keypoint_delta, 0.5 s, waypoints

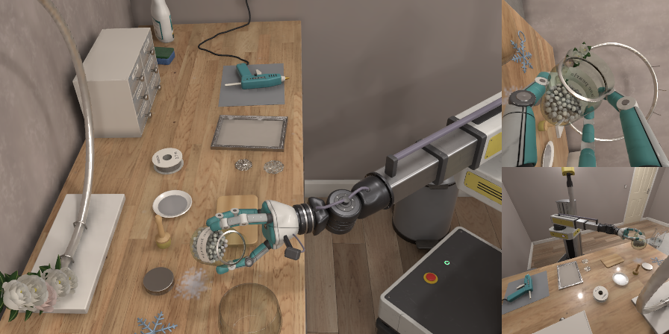R -107 776 721, -96 -9 -26, -8 -81 58, 64, tips 0 -67 151, 19 18 152, -20 19 153. Camera 939, -4 65 76, 100 6 0

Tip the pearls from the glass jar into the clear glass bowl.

R497494494495484512505501487t500522502i496487497m503485497
